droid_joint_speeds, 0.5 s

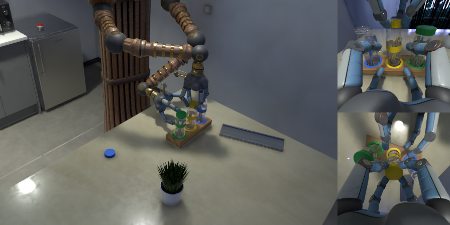R joints 20 89 -89 71 88 -91 -29, 813 -58 202, 0 -1 -100, 17 99 -1, 47, tips 0 -32 178, 33 0 178, 0 34 178, -33 0 178. L joints -8 82 -129 90 17 -110 -90, 750 -80 106, 94 32 -12, 31 -64 70, 98, tips 0 59 179, 59 0 179, 0 -59 179, -59 0 178. Torso joints 513. Base. Camera 1880 -950 1123, -67 46 -58, 53 84 6

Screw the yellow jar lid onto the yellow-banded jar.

[0.01, -0.02, -0.01, 0.01, -0.02, 0.01, 0.00, 0.84, 0.000, 0.000, 0.000, 0.000, 0.000, 0.000, 0.000, 0.000, 0.000, 0.000, 0.000, 0.000, 0.03, 0.01, -0.01, -0.07, -0.02, 0.10, -0.02, 0.50, 0.000, 0.000, 0.000, 0.000, 0.000, 0.000, 0.000, 0.000, 0.000, 0.000, 0.000, 0.000, 0.000, 0.000, 0.000, 0.000]
